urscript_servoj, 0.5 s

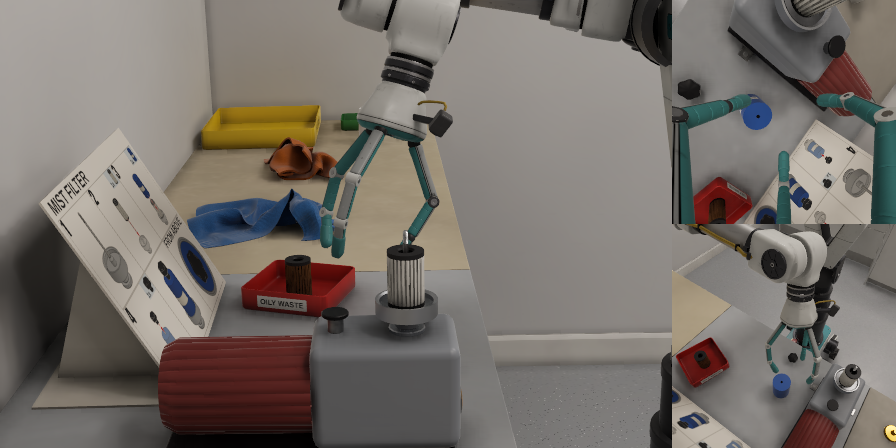R joints 104 16 -93 103 -99 73 -98, 503 141 186, 32 23 -92, 93 8 35, 91, tips 0 -52 200, 45 26 200, -45 26 199. Torso joints 310. Camera 508 1305 577, 1 -96 -30, -100 0 -3
servoj([1.8182, 0.2879, -1.6243, 1.7984, -1.7312, 1.2753, -1.7065])
rq_move(122)
set_thumb([0.000, -0.052, 0.200])
set_index([0.045, 0.026, 0.200])
set_middle([-0.045, 0.026, 0.199])
set_torso([0.310])

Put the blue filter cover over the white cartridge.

servoj([1.7255, 0.3540, -1.7181, 1.8577, -1.9049, 1.1876, -1.6010])
rq_move(120)
set_index([0.046, 0.027, 0.200])
